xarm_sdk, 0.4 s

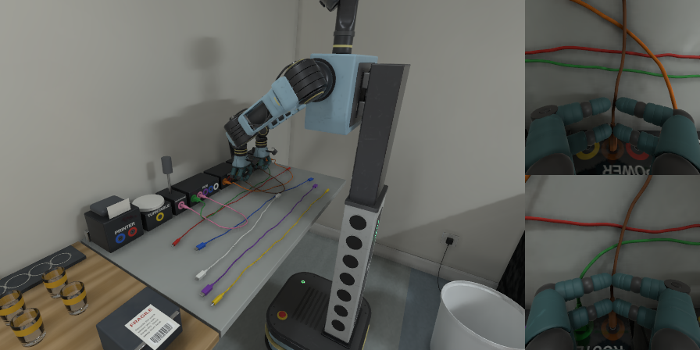R 446 -179 20, -6 1 -100, 0 100 1, 0, tips 19 -8 107, 19 6 107, -19 7 108, -19 -7 108. L 450 -8 23, -6 0 -100, 0 100 0, 5, tips 19 11 109, 19 -10 108, -19 -9 108, -19 9 108. Base. Camera -231 947 566, 47 -79 -40, -85 -52 2
right.set_servo_cartesian([446.0, -178.9, 19.8, 179.6, -3.7, 179.9])
right.set_gripper_position(0)
right.move_thumb(18.6, -7.6, 107.0)
right.move_index(18.6, 6.4, 106.5)
right.move_middle(-18.6, 7.1, 107.7)
right.move_ring(-18.6, -7.3, 108.0)
left.set_servo_cartesian([450.4, -8.0, 23.3, 179.8, -3.4, -179.8])
left.set_gripper_position(35)
left.move_thumb(18.6, 11.0, 108.8)
left.move_index(18.6, -9.8, 108.3)
left.move_middle(-18.6, -8.5, 107.9)
left.move_ring(-18.6, 8.6, 107.9)
base.move(0.0, 0.0, 0.0)

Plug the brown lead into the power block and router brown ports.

right.set_servo_cartesian([442.8, -179.4, 13.9, 179.6, -4.1, 179.8])
right.set_gripper_position(129)
right.move_thumb(18.6, -16.9, 108.9)
right.move_index(18.6, 16.5, 108.8)
right.move_middle(-18.6, 16.5, 109.1)
right.move_ring(-18.6, -16.8, 109.2)
left.set_servo_cartesian([448.5, -7.5, 21.9, 179.7, -3.9, -179.8])
left.set_gripper_position(142)
left.move_thumb(18.6, 17.6, 109.4)
left.move_index(18.6, -17.4, 108.7)
left.move_middle(-18.6, -16.0, 108.8)
left.move_ring(-18.6, 16.6, 108.9)
